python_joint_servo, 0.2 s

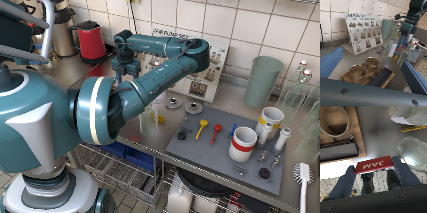R joints 108 51 -108 116 -81 81 82, 408 -200 192, 0 3 -100, -34 -94 -3, 69. L joints 67 66 -76 98 -12 45 -93, 498 168 274, 24 -97 -10, -97 -24 -1, 110. Torso joints 503. Base. Camera -400 -401 819, 73 6 -68, 7 -100 0
right.servo_j([1.890, 0.899, -1.880, 2.020, -1.405, 1.407, 1.425])
right.gripper.move(0.069)
left.servo_j([1.169, 1.157, -1.321, 1.709, -0.217, 0.786, -1.621])
left.gripper.move(0.110)
torso.move(0.503)
base.move(0.000, 0.000, 0.000)

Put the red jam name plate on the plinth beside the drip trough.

right.servo_j([1.784, 0.817, -1.931, 1.989, -1.508, 1.321, 1.510])
right.gripper.move(0.059)
